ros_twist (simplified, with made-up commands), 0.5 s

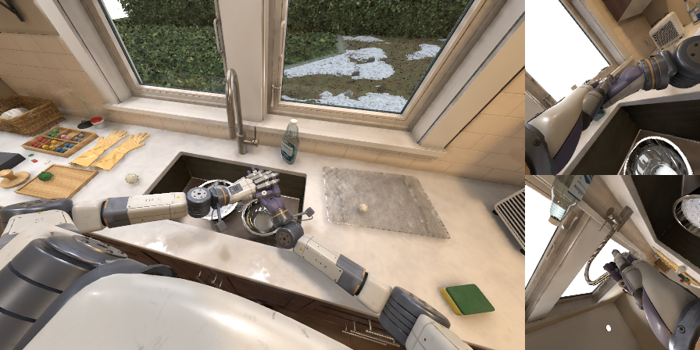R 501 168 1126, 30 36 88, 56 68 -47, 29, tips 56 104 74, 27 143 97, 4 153 102, -18 145 97, -39 121 88. L 467 178 1006, 46 -37 -81, -62 51 -59, 29, tips 56 -104 75, 26 -142 99, 4 -153 102, -18 -146 97, -40 -121 88. Base. Head 22 48. Camera 124 29 1549, 62 25 -74, 38 -93 0

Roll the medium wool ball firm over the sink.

right_twist: {linear: {x: 0.000, y: 0.000, z: 0.000}, angular: {x: 0.00, y: 0.00, z: 0.00}}
right_gripper: {position: 0.030}
right_thumb: {thumb_x: 0.000, thumb_y: 0.000, thumb_z: 0.000}
right_index: {index_x: 0.000, index_y: 0.000, index_z: 0.000}
right_middle: {middle_x: 0.000, middle_y: 0.000, middle_z: 0.000}
right_ring: {ring_x: 0.000, ring_y: 0.003, ring_z: -0.004}
right_little: {little_x: 0.000, little_y: 0.000, little_z: 0.000}
left_twist: {linear: {x: -0.076, y: -0.003, z: -0.001}, angular: {x: 0.00, y: 0.00, z: 0.00}}
left_gripper: {position: 0.028}
left_thumb: {thumb_x: 0.000, thumb_y: 0.000, thumb_z: 0.000}
left_index: {index_x: 0.000, index_y: -0.002, index_z: -0.004}
left_middle: {middle_x: 0.000, middle_y: 0.000, middle_z: 0.000}
left_ring: {ring_x: 0.001, ring_y: 0.004, ring_z: 0.005}
left_little: {little_x: 0.000, little_y: 0.000, little_z: 0.000}
cmd_vel: {linear: {x: 0.000, y: 0.000}, angular: {z: 0.000}}
head: {pan: 0.00, tilt: 0.00}
